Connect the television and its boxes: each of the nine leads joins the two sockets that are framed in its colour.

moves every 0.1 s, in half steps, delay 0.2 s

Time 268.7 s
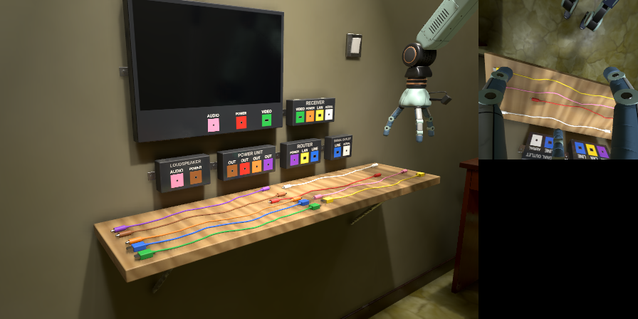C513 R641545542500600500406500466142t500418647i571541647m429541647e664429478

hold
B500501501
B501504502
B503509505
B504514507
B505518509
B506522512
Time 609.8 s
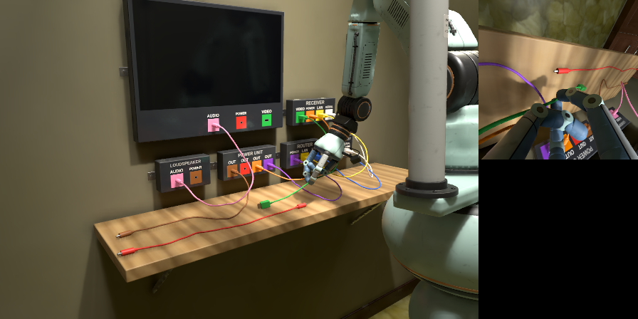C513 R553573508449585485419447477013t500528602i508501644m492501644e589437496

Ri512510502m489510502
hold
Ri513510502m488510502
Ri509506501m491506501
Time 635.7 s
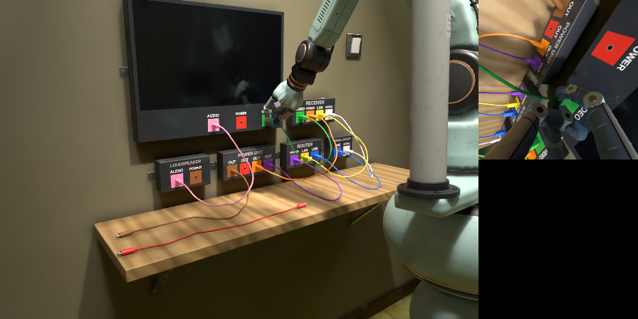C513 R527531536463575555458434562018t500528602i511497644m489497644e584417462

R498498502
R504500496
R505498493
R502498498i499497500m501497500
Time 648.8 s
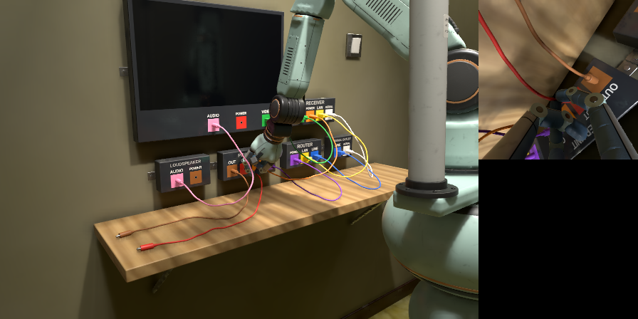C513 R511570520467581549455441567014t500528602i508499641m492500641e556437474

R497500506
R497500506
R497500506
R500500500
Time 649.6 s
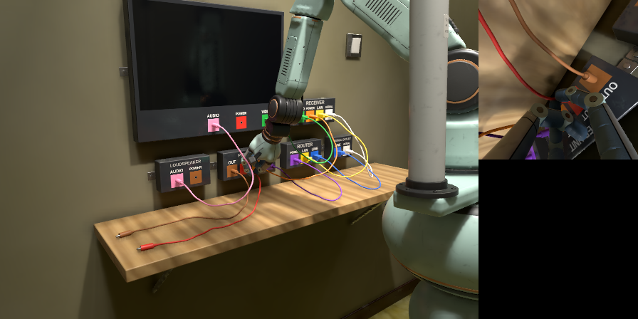C513 R510570522467581549455441567014t500528602i508498641m492499641e556438475

hold
R498498502
R496494502
R498492502
R498494502
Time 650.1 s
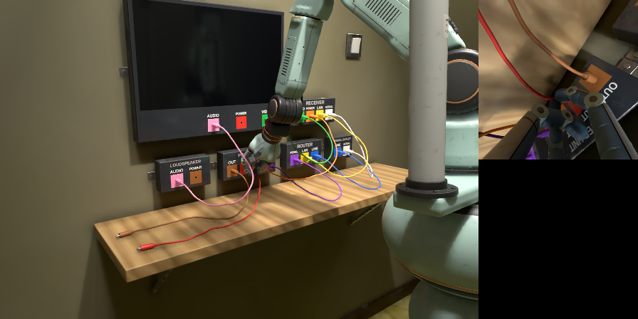C513 R510570522467581549455441567014t500528602i508498641m492498641e556438475

R498494502
R498494502
R498496500
R496500500
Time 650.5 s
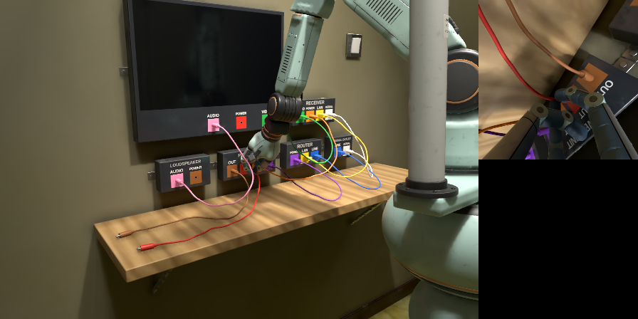C513 R510568522467581549455441567014t500528602i508498641m492499641e556437474

R500502502
R505502506
R503500506
R496500504
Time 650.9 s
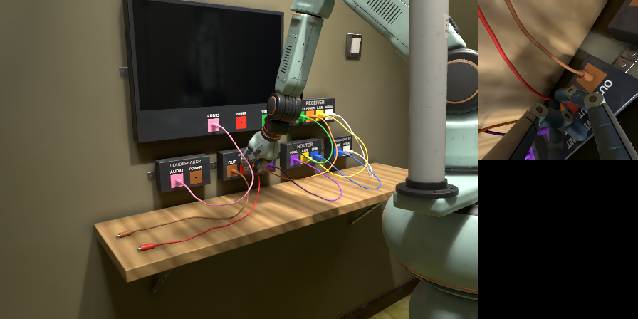C513 R510568522467581549455441567014t500528602i508498641m492498641e556437474

R494500505
R494502505
hold
hold
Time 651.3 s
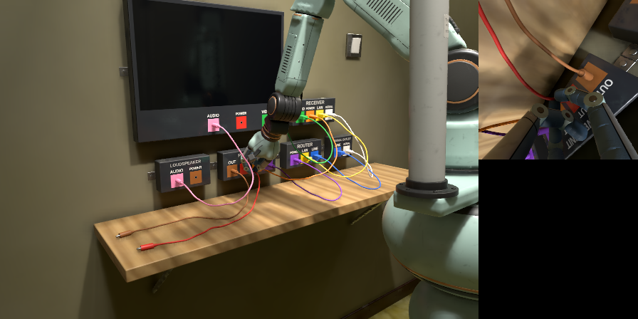C513 R509568523467581549455441567014t500528602i508497641m492498641e556437474

hold
R493500511504500502500
R488500517507500505500
R484500520509500507500
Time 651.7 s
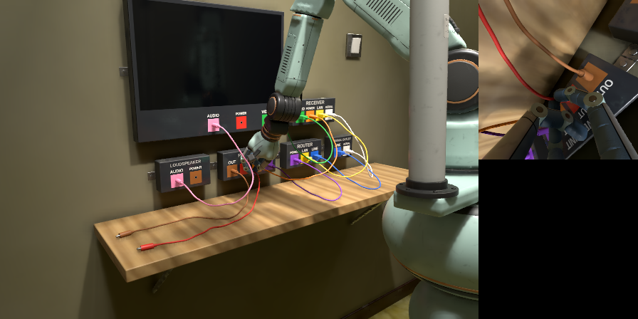C513 R509568523467581549455441567014t500528602i508496640m492497641e556437475

R482500522509500507500
R480500524509500507500
R480500526511500507500
R479500530511500507500
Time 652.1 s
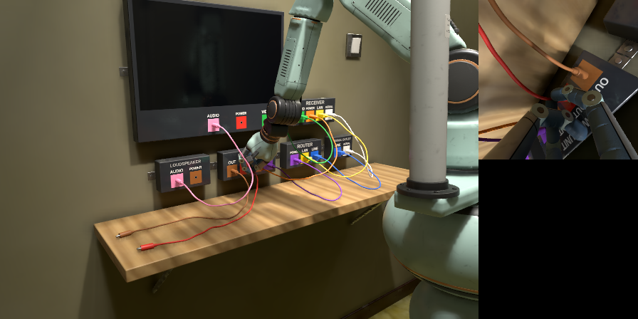C513 R507568526464577553457436564018t500528602i508491638m492492638e555439475

R477502532509500507500
R477504532507500505500
R480504526
R491506513
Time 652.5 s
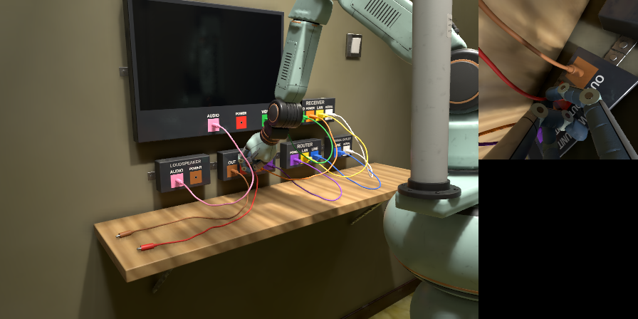C513 R506567527461572557460431560026t500528602i508484634m492485634e554441476

R500508498504500502500
R509508485
R514508479
R511504485
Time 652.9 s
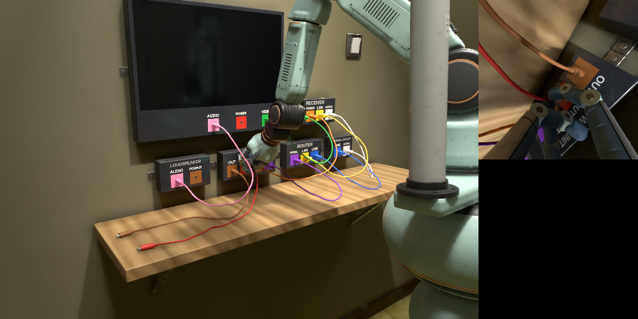C513 R507568526461571558460430559020t500528602i508490637m492490637e553441476

Ri482499490m520499488
Ri481495488m520496486
Ri481495487
Ri504503501m497503501
Ri510506499m490506499
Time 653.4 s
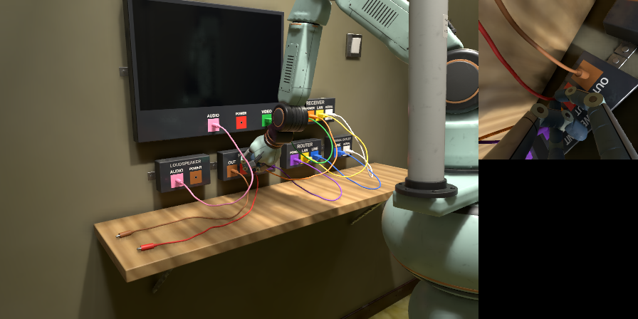C513 R509568524461571559460429559014t500528602i508498641m492499641e553441475

Ri510506499m490506499
Ri511507499m489506499
Ri509508504m490508504
Ri504507505m495506505
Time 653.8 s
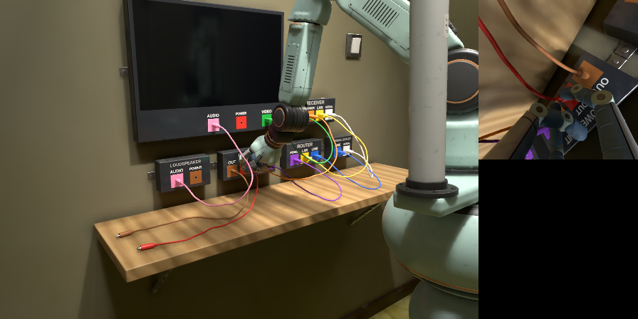C513 R509568523461571559460429559024t500528602i516503640m485504640e553441475

Ri500504505m499505505
Ri498502503m502502503
hold
hold
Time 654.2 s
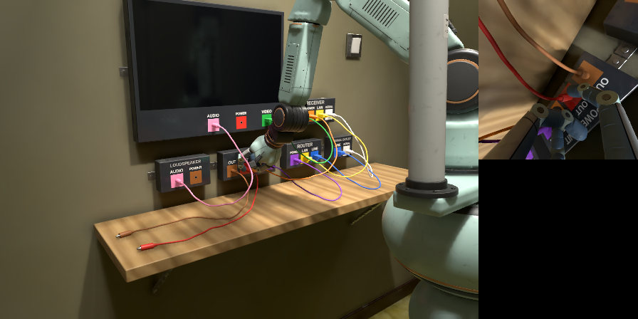C513 R509568523461571559460429559035t500528602i522511646m478511645e553440475

Ri499500500
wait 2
R512486483500498500500
R524468463500496500500
R529444449498488500500
R527428445496480498500
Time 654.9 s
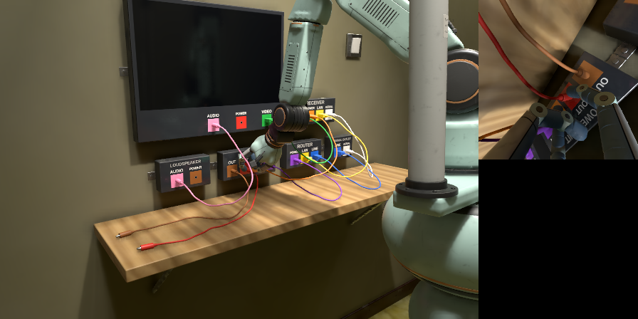C513 R510567522460571558460429558034t500528602i520511646m480511646e554439474

R521420446496474496500
R513418444496468496500
R501428446496466496500
R491436447498464496500
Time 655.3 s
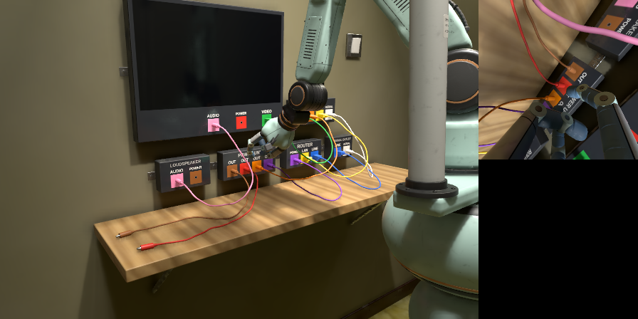C513 R515553510454572551452431554034t500528602i520511646m480511646e567425464

R482454443498464496500
R474470438498464496500
R463490433498464496500
R454506426498464498500
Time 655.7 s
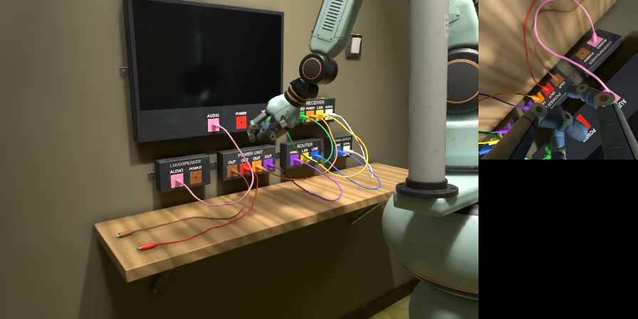C513 R514539497444574536437433540034t500528602i520511646m480511646e581415454

R448522425498466498500
R444534423498466498500
R440542424498466498500
R441544430498470500500
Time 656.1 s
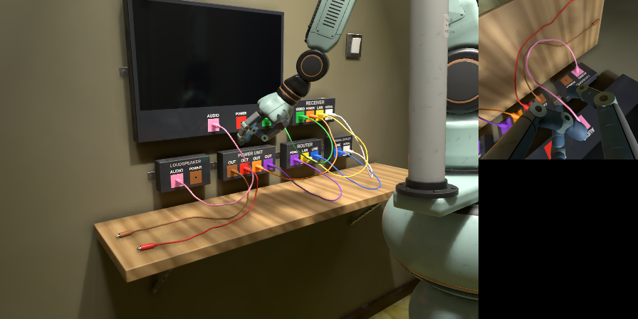C513 R504540481438576521427435523034t500528602i520511646m480511646e579415452

R437548434500470500500
R435550434500470498500
R434550438498470498500
R432550440498470498500
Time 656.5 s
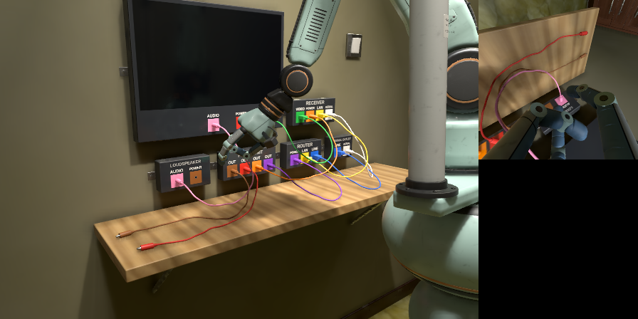C513 R491549465436577505423436506034t500528602i520511646m480511646e565422453

R430548445500470498500
R424548445500468496500
R423546451502468496500
R423548455502468496500
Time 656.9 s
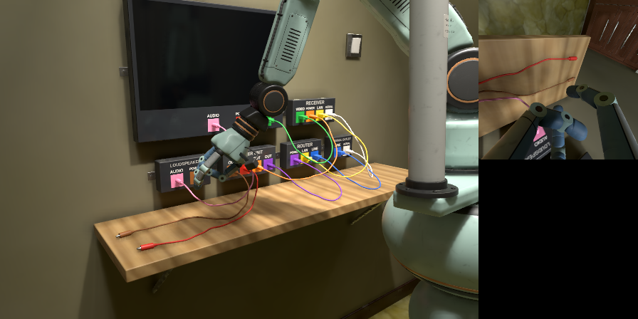C513 R476560452439578491422438488034t500528602i520511646m480511646e550432452

R426556459502468496500
R434562466502472496500
R456558480500482496500
R477546490500490498500
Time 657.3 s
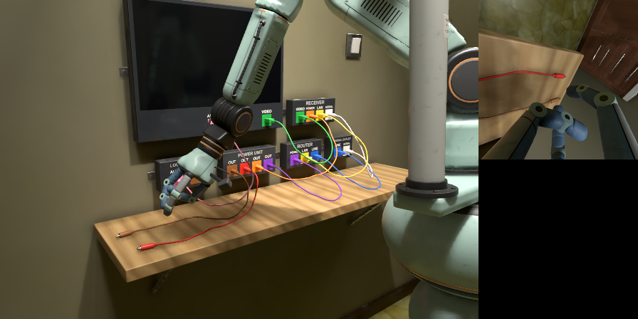C513 R459571441446581478425441469034t500528602i520511646m480511646e536446450

R492526497
R498508500
hold
hold
